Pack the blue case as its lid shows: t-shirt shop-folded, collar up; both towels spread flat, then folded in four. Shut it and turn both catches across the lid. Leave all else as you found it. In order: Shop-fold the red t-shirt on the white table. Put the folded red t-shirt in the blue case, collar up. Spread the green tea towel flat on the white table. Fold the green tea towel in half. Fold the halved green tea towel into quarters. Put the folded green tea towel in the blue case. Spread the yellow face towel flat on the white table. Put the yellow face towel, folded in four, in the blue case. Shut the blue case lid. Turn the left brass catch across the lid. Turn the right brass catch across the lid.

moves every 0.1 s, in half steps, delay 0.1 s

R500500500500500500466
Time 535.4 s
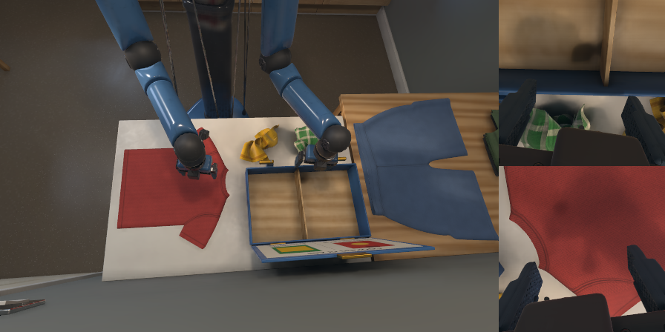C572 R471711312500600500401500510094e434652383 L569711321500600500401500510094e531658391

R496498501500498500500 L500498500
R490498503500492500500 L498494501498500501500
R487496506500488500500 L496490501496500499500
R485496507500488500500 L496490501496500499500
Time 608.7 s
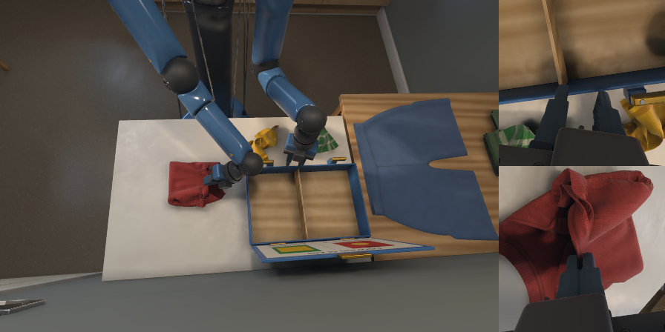C572 R476725309436577496423436495004e462650365 L552704320501598479404507527030e525678400

R515504500
R515506502
R511504501
R506500500500500500500e518468484
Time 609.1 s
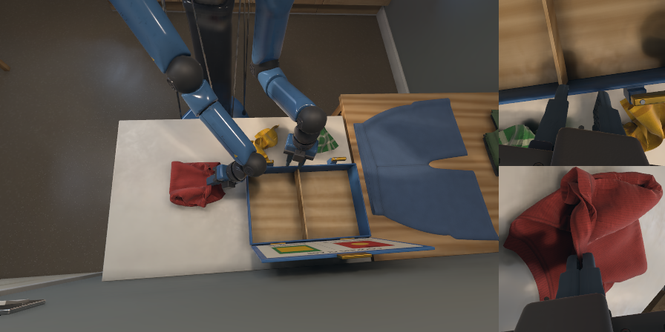C572 R479726309436577496423436495004e467644362 L552704320501598479404507527030e525678400

R503500501e512478490
Re503494497
hold
hold
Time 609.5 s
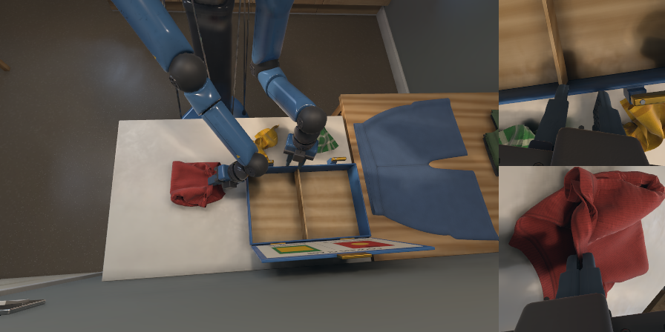C572 R480726309436577497423436495004e469640360 L552704320501598479404507527030e525678400

hold
R504500499501500496522
R506500500501500489500
R507500502502500485500
R507498502501500483500
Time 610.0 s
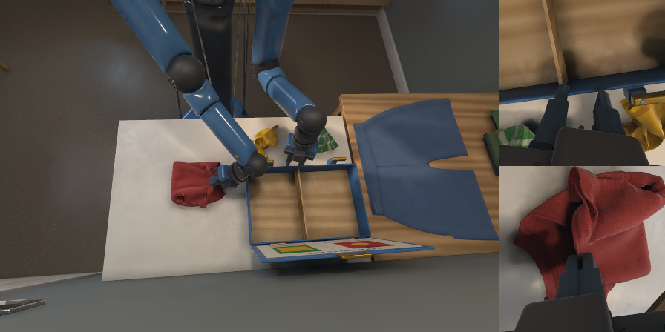C572 R481726309439580497421439495006e466645363 L552704319501598479404507527030e525678400

R507498502501500483500
R506500500500500485500
R506502500500500487500
R506504500502500485500
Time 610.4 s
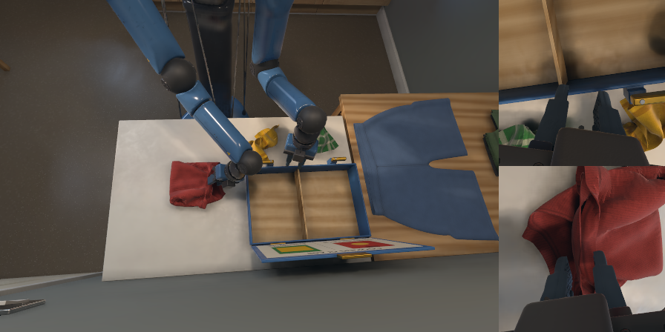C572 R482726309450586497414450495026e460653367 L552704320501598479404507527030e525678400

R506504500501500483500
R509504501502500480500
R515506502501500477500
R520508502500500473500
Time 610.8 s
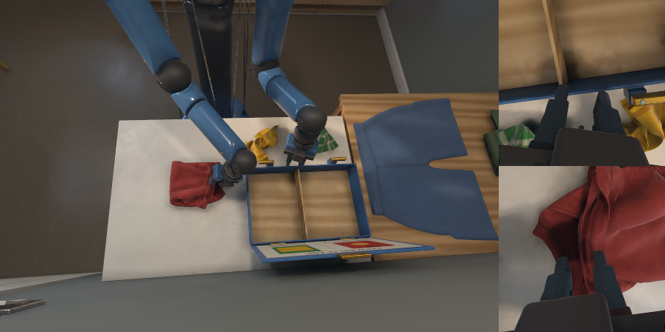C572 R484727309461592498408461494026e455657369 L552704320501598479404507527030e525678400

R524510503501500470500
R532508501503500468500
R540506502503500468500
R547502502501500470500
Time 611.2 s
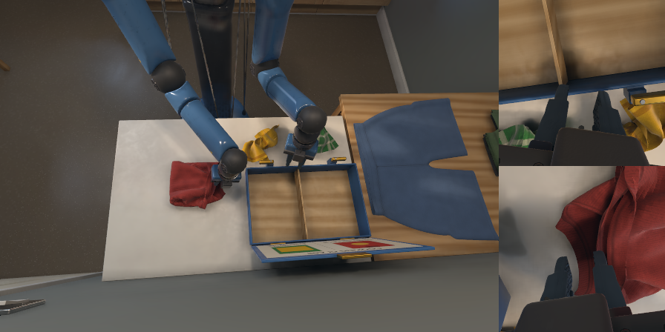C572 R489729309483599499402483494026e450661372 L552704320501598479404507527030e525678400

R540492502502500479500
R528476502500500487500
R511456503496500493500
R495444504495500497500
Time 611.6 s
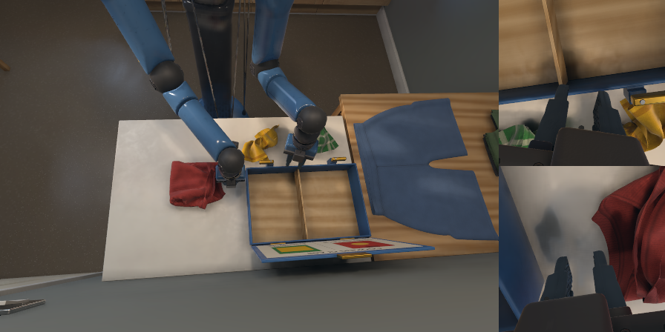C572 R498727310499600500400499494026e449662373 L552704320501598479404507527030e525678400

R487444504496500499500
R482450503494498500500
R478456503492498500500
R473460502494498502500
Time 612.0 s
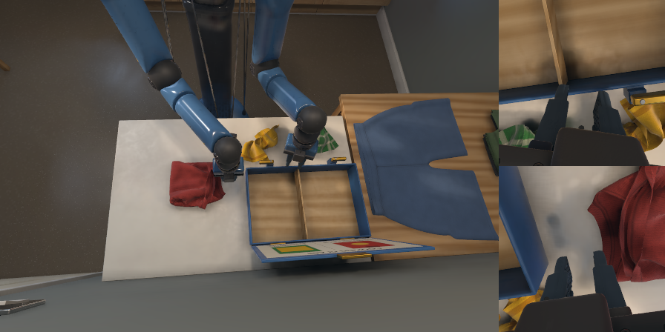C572 R496715311501600495400501493026e446665376 L552704320501598479404507527030e525678400

R469462501494496500500
R463466501492496500500
R459470502492496500500
R457472503494496500500
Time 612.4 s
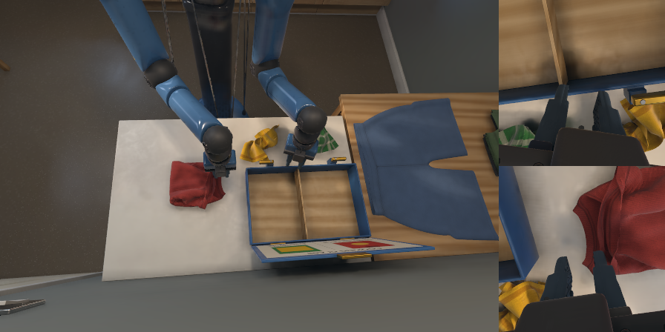C572 R489707311501599489400500491026e442668380 L552704319501598479404507527030e525678400

R456476501494496502500
R456480501494498502500
R456484501494498500500
R458486500494498500500
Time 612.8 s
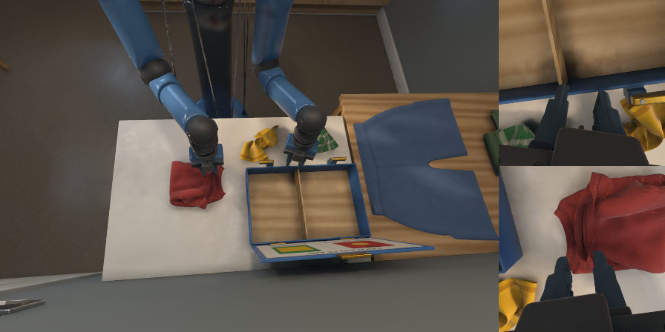C572 R479701311501599484401499488026e437671383 L552704320501598479404507527030e525678400

R461488502496498501500
R465490502496498501500
R471494501496498501500
R477496501
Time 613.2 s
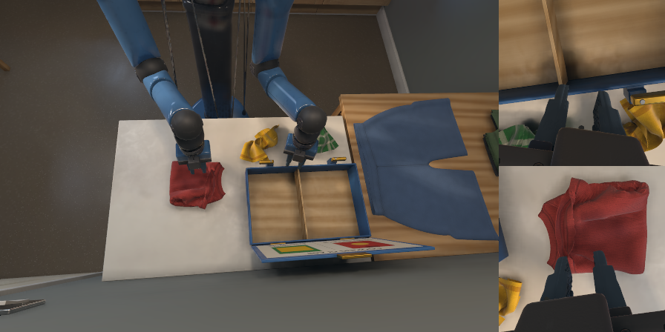C572 R471699312502598481401499486026e433673387 L552704320501598479404507527030e525678400

R485496500
hold
R500500500
hold
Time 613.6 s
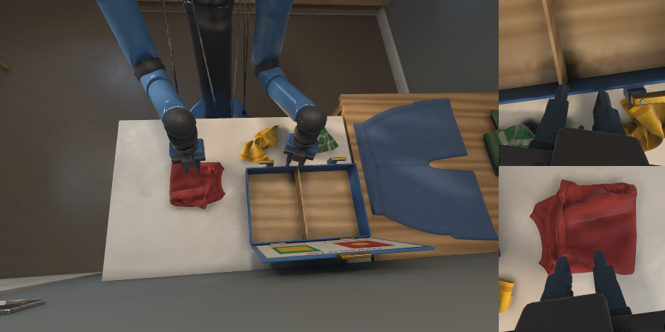C572 R467698312501598480401498486026e431673388 L552704320501598479404507527030e525678400

R500500500500500500514 L500498500498500501520
R496500501 L495498497500504500500
R493500504 L487498493500508500500
R491502505 L481498491499510498500
R489502505 L476498491499512498500
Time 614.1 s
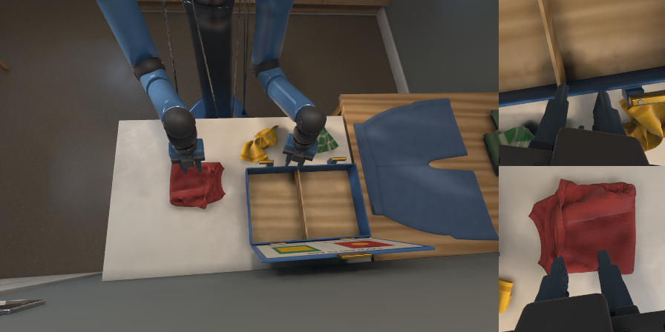C572 R467698312501598480401498486040e431673388 L551704319501598479405507530033e525678400

R489502505499502498500 L474498489499514498500
R488502508 L471498488500516500500
R486504509 L469496487500518500500
R484504509500502500500 L464496486499518498500
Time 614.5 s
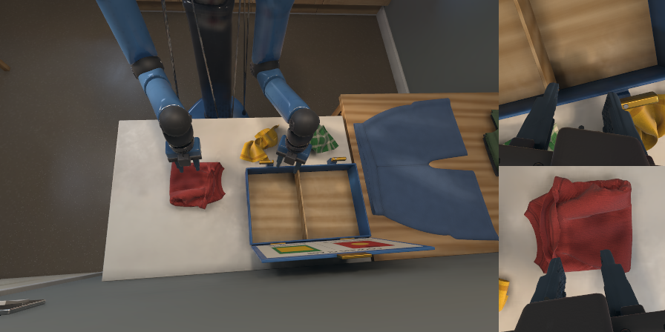C572 R464699313502598480401499487040e429674390 L545703317500598479409508540050e525678399

R483504507 L460498487499520498500
R483506507500502500500 L458498486499522498500
R482506510 L455498485501522497500
R482506510500502500500 L453498483501524497500
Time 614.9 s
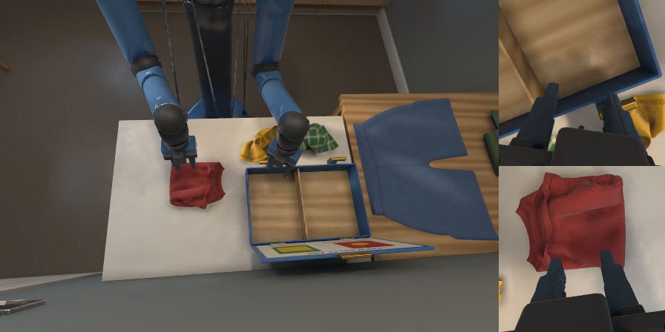C572 R461700315502598480401499488040e427675393 L537703313498598479416510553050e526678398

R484508509 L451498484499524498500
R484510509500502500500 L449498484499524498500
R482508510500502500500 L449500484500524500500
R484508509500502500500 L447500485500526500500
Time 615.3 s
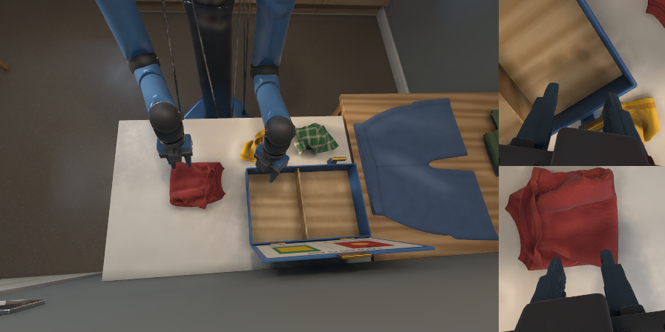C572 R457702317502598480401500489040e425676396 L526703310497598480427512568050e525677395

R486510509500502500500 L447498485499528498500
R485510507500502500500 L445498486501530497500
R485510507500502500500 L445500486501532497500
R488512508500502500500 L447500485501532497500
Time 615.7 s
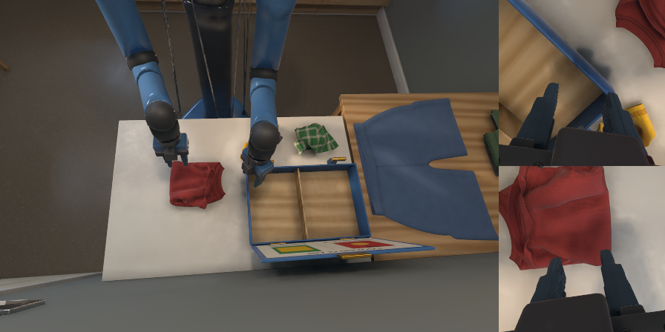C572 R453704319502598479400500491040e423676399 L514703306494598481444512582050e524677390

R490512507500502500500 L450502488501530497500
R489510505 L450500488501528497500
R489510505500502500500 L453502490502526499500
R491512505 L455502491502524499500
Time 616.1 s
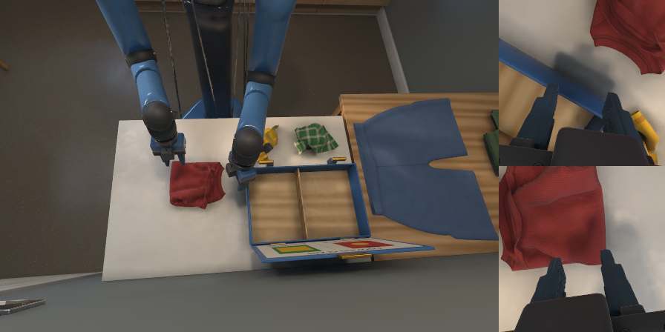C572 R451706320501598479400500492040e422677402 L503703304492598484464512593050e521676385

R493512504 L458502492501524497500
R493510504499502498500 L462500491501522497500
R493508504 L466500492500518500500
R495506504 L469500495500516500500
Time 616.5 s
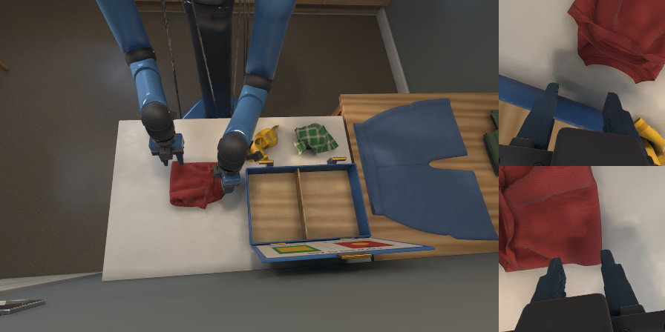C572 R449709321502598479400500494040e421677404 L493703302491599487482511598050e519675380

R497506503 L474502498502514499500
R496506501 L480500498502512499500
L489500497500506500500
R500500500
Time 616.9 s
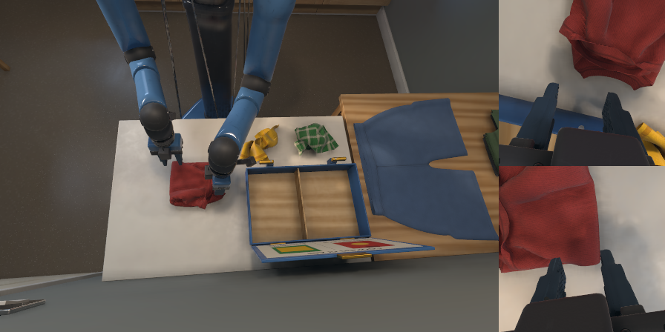C572 R448710322502598479400501494040e420677405 L487704301490599489493510599050e517674378

L500500500
hold
R500500500500500500540
R499500498500496500500
R501498497500492500500
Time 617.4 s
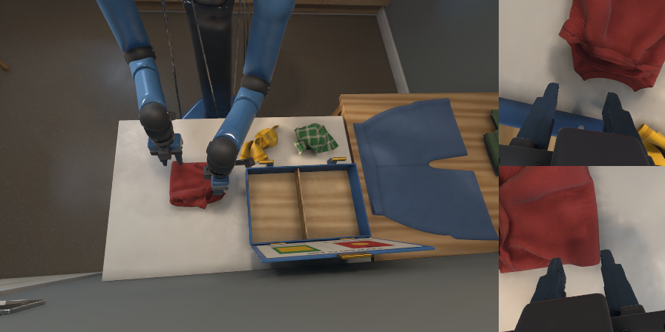C572 R448711322502598479400501493040e420677405 L487704300490599489493511599050e517674378

R501498496500488500500
R499500496501486502500
R499500496501486502500
R501500496500484500500
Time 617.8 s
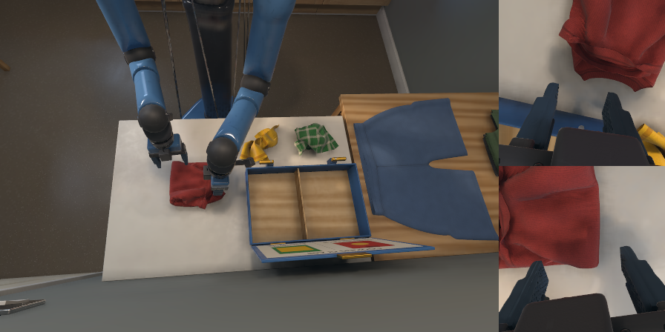C572 R448711321503598480401500484080e421677405 L487704300490599489493511599050e517674378

R500500494500482500500
R500500494500480500500
R500500494498478501500
R500500494498476501500
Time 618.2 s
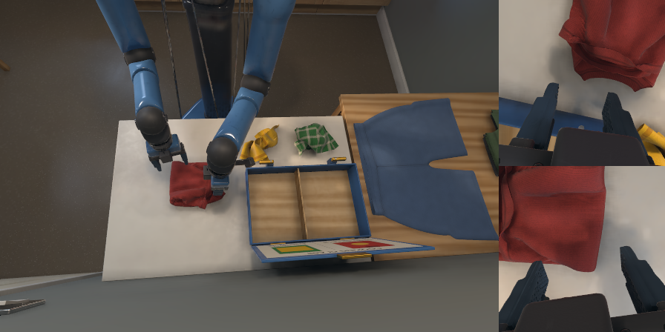C572 R448711319506598480405500470080e421677404 L487704300490599489493511599050e517674378

R500500494501476502500
R500500492501474502500
R501500489500474500500
R501502491500472500500
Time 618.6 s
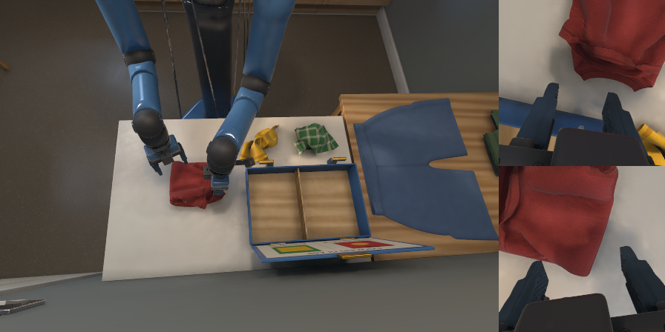C572 R448711318509598482412499452080e421677402 L487704300490599489493511599050e517674378

R500502492500470500500
R499500490499470503500
R501500489499470503500
R501502489500470500500
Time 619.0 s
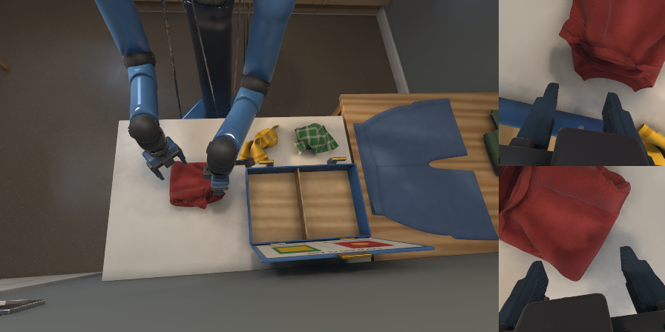C572 R448711316512598483425498434080e421677400 L487704300490599489493511599050e517674378

R499502490500470500500
R499502490500468500500
R501502489499468503500
R501504489499468503500
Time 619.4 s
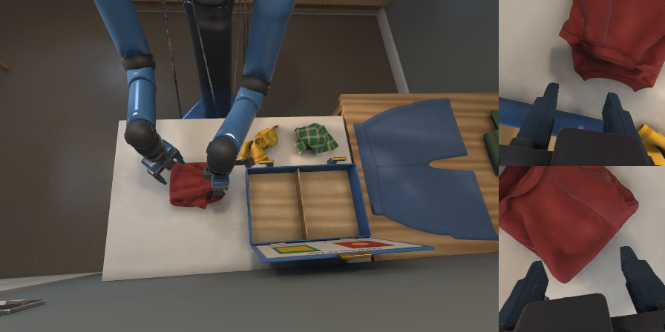C572 R448712313515598487443498418080e422676396 L487704300490599489493511599050e517674378

R501504491500468500500
R499502490500468500500
R499504490501468502500
R501504489501468502500
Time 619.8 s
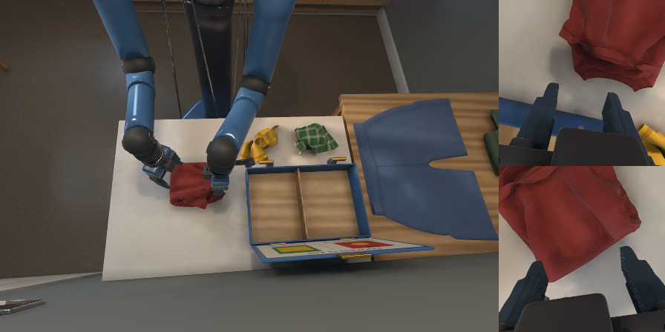C572 R448713311517598491465497406080e422675393 L487704300490599489493511599050e517674378

R501504489498470501500
R499506490498472501500
R499512490502474499500
R501518489504478499500
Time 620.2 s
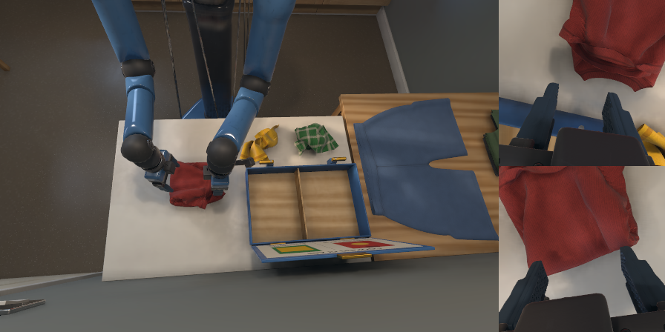C572 R448714308518598494488497401080e422674389 L487704300490599489493511599050e517674378

R501528489503482497500
R500536492503482497500
R500536494501486497500
R501532497501490497500
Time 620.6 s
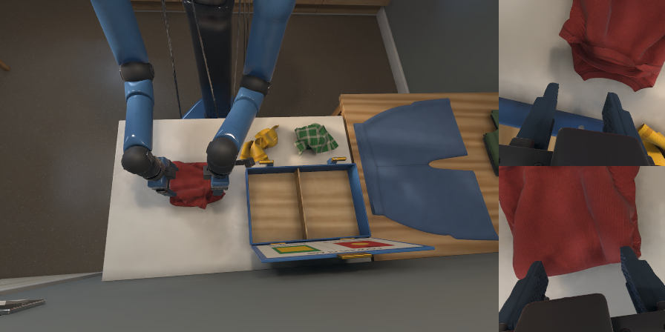C572 R448721306521598500502500400080e422673385 L487704300490599489493511599050e517674378

R500528500502494499500
R501526502
R500524500
R500522500
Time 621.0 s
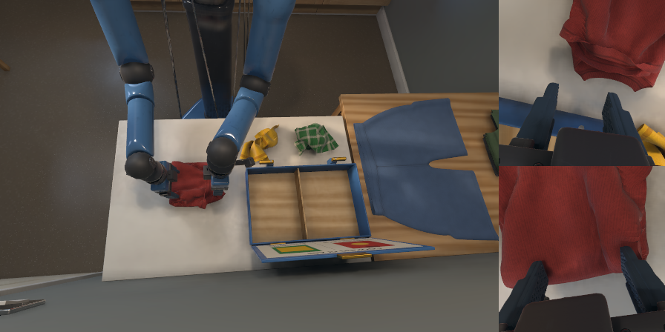C572 R448727306521598502506501400080e423673384 L487704300490599489493511599050e517674378

R500520500
R501518502
R500516500
R500512500
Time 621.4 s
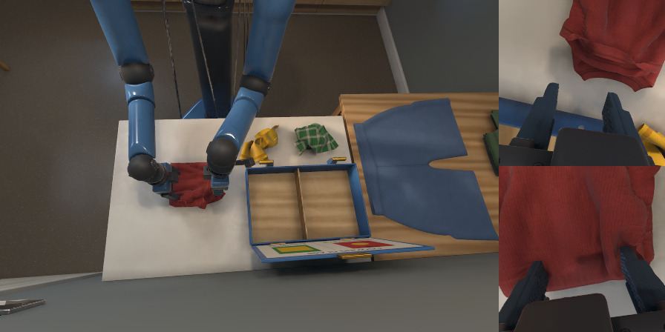C572 R448732306521598502506501400080e423673384 L487704300490599489493511599050e517674378

R500506500
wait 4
R501504502
hold
R500502500
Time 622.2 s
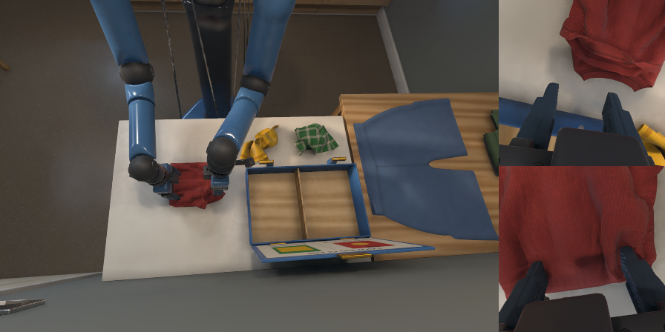C572 R448733306521598502506501400080e423673384 L487704300490599489493511599050e517674378

hold
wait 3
L492502502501500502530
L485506505502500506500
L479510507502500508500
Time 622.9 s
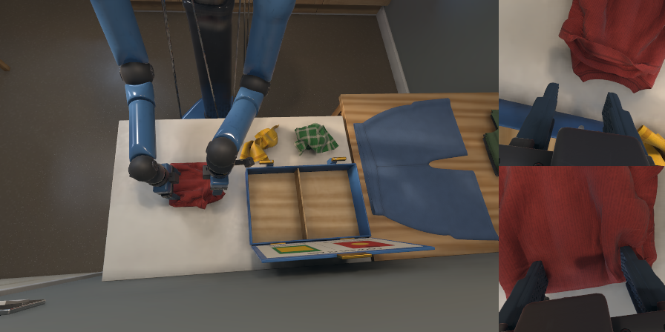C572 R448733306521598502506501400080e423673384 L486704301489599489493510599050e517674378

L477510507502500508500
L473512508503502510500
L471516509503502510500
L471518509504502511500
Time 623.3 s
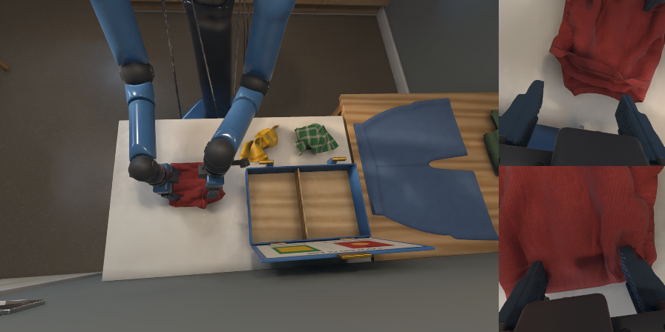C572 R448733306521598502506501400080e423673384 L480707302482598491493508599080e517674379

L469520508504500511500
L469524510506500513500
L469526510507502515500
L471528507505502515500
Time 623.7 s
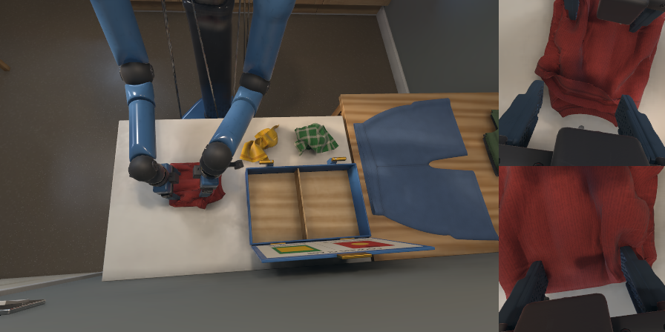C572 R448733306521598502506501400080e423673384 L474712304474596495493503600080e516675380

L470530505504500513500
L470536505503500510500
L472542505500500506500
L476546503500500506500
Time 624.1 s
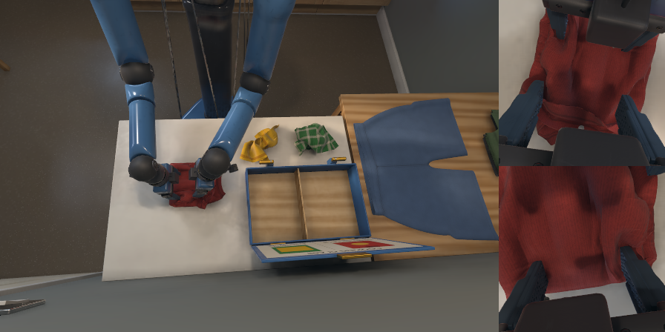C572 R448733306521598502506501400080e423673384 L467719306465594498494500600080e516675380

L484544503499500504500
L507538502499500503500
L532532503
L547518502499500496500
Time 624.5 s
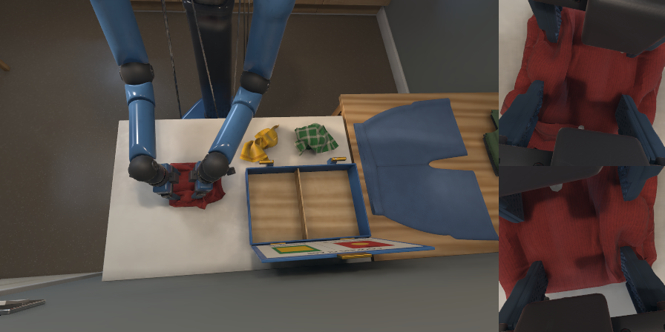C572 R448733306521598502506501400080e423673384 L466729306463593498494500600080e517675382

L554508504500500492500
L558502505501500489500
L560502504501500489500
L563502506500500487500
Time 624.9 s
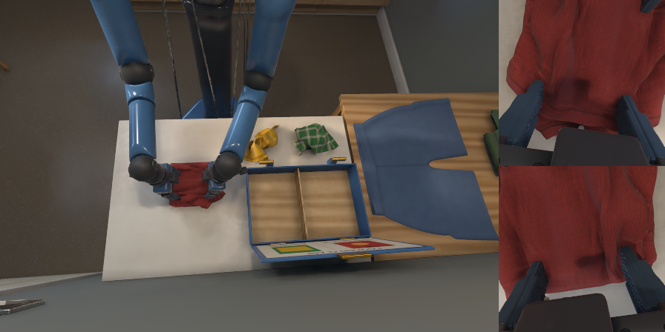C572 R448733306521598502506501400080e423673384 L478730307468595498494501600080e520676385

L563500508502500485500
L554498506502500485500
L541494504502500485500
L530474501502500485500
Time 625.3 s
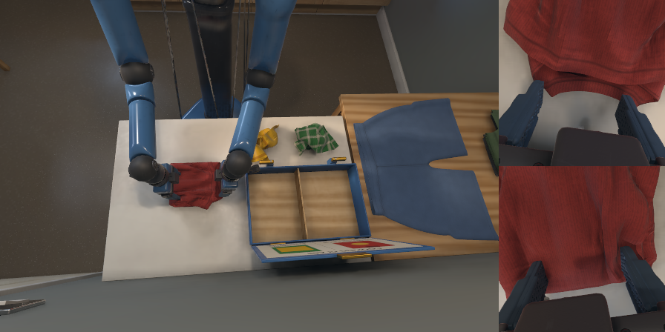C572 R448733306521598502506501400080e423673384 L491730309478598498494500600080e521676387

L518454497500500487500
L506452494499500490500
L500456494496500495500
L496460493495500497500
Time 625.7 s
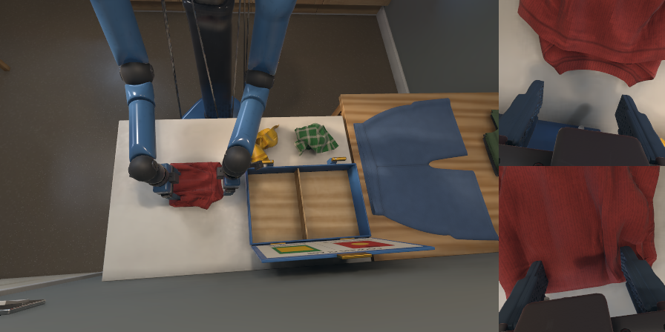C572 R448733306521598502506501400080e423673384 L494721308487599498494502600080e521676386

L493462492495498497500
L491466490495498497500
L486468490495500497500
L484470490495500497500
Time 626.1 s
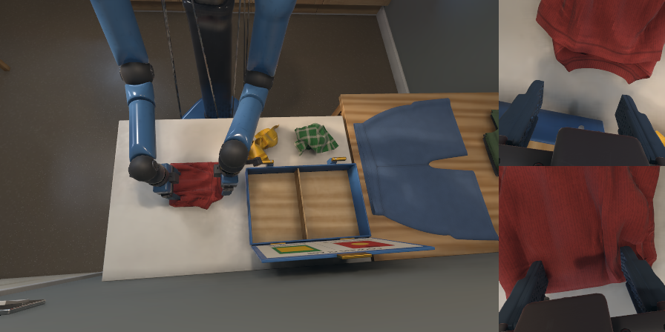C572 R448733306521598502506501400080e423673384 L493713306488599493493506600080e520676384

L484472490496500499500
L484476490496500499500
L484480490
L485482492497500499500
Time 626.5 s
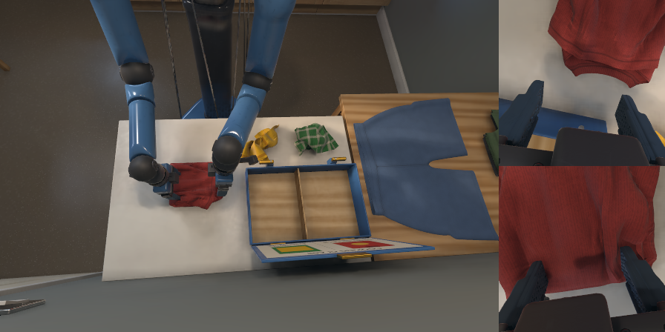C572 R448733306521598502506501400080e423673384 L489708304490599490493510599080e519675382

L486486494
L491492497
L497496499
hold
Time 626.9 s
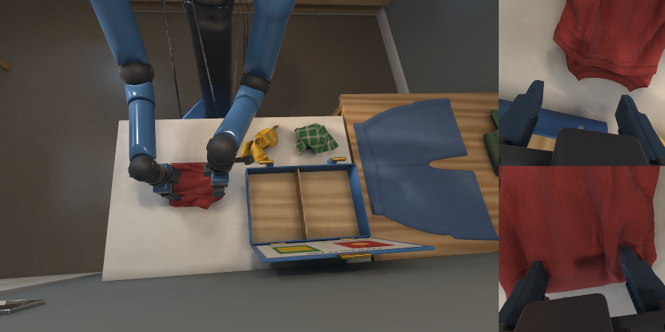C572 R448733306521598502506501400080e423673384 L487705303490599489493510599080e517675380

hold
R501500502 L497500497499504498492
R501496502498502501500 L492500496499508498500
R498492501 L490500495499512498500
R498490501499504498500 L487500493499514496500
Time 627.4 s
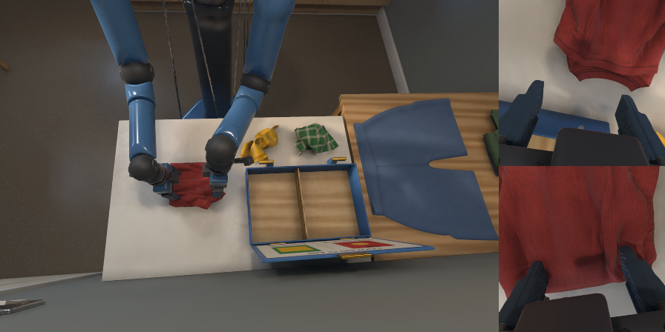C572 R448732306521598501505500400080e423673384 L486705302490599489496511599080e517675379

R498488501 L485500492499516496492
R499486503500504500500 L485500492501516496500
R499484503498504501500 L484500490501518496492
R501484502498504501500 L484498490499520496500
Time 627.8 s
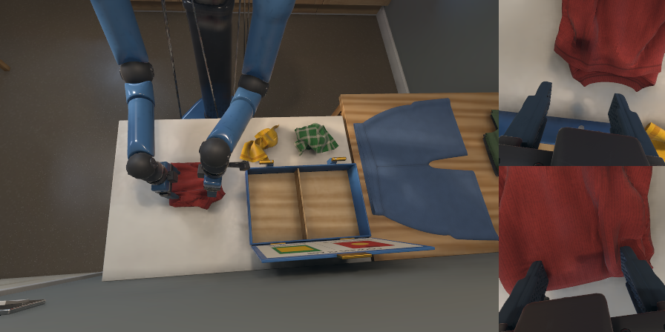C572 R448730306521598500503500400080e422673385 L483705301492599490508511599064e515674377

R499484503500506500500 L482498489499522496492
R498482501500506500500 L480500489501522496500
R499482503498506501500 L480500489500524494500
R499482503498506501500 L479498488498526494500
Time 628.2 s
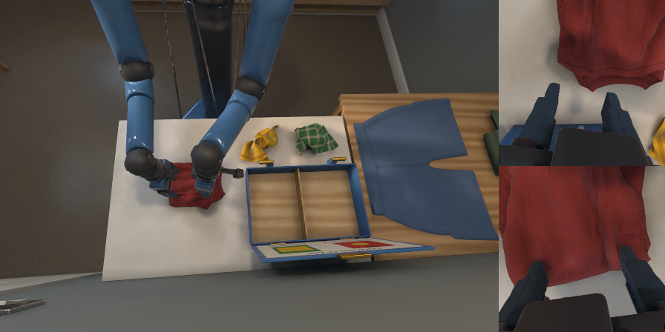C572 R448726307521598499499499400080e422674386 L479705298494599491524510596048e512672373

R497482503499506498500 L478500490498526494500
R497482505499506498500 L478498490498528494500
R497484505498506501500 L476500491500530494497
R497484505498506501500 L476498491500530494500
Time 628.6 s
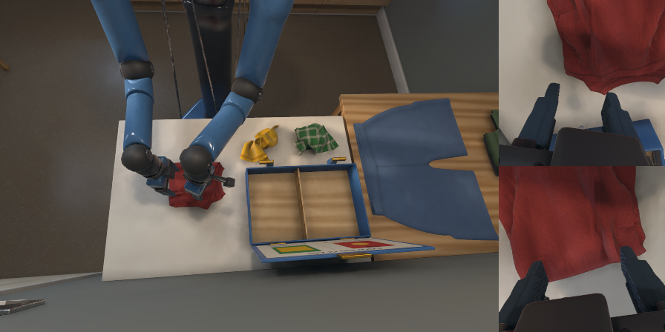C572 R447722307522598497494498400080e422674388 L474705296497600491544509589048e509670370

R497486503498508501500 L477498494500530492500
R497488505499510498500 L476500497500530494500
R498490507501518497500 L476500497501526496500
R498492507501526496500 L477500499503520495500
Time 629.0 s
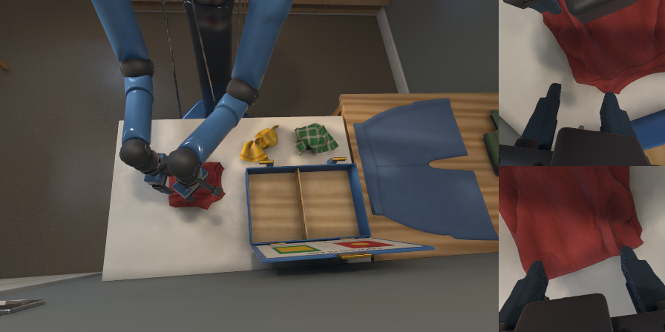C572 R447719308521597494488496401080e421675390 L469705294500600492564506576045e506668367

R497492505501530496500 L477500499503518495500
R495492506503532495500 L477502499503518495500
R496492508502534493500 L475502501503518497500
R499492509502534493500 L475502500503518497500
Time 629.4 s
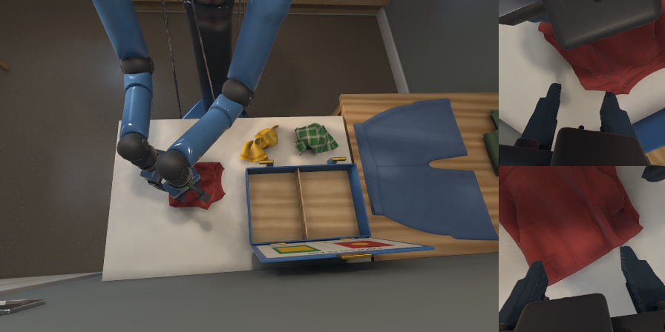C572 R446717310523597490466498406080e421676393 L464705294503600493575502566045e502666364

R499492509502532493500 L477504501505518494500
R497492509503532495500 L479504500505520494500
R497492509503532495500 L479504498503518497500
R497494509501532496500 L479504498503518497500
